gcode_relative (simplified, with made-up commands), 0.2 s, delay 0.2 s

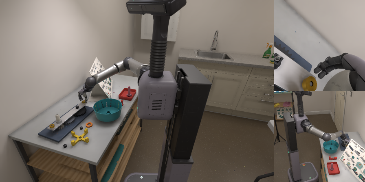R 530 -333 81, 0 0 -100, 84 -55 0, 39, tips 12 14 105, 20 65 105, 6 65 105, -8 33 55. Base. Camera 136 623 688, 0 -88 -47, -100 -1 3

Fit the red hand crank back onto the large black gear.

G91 G1 X-14.9 Y-5.8 Z9.5 A0.0 B-0.1 C7.9 S46.4
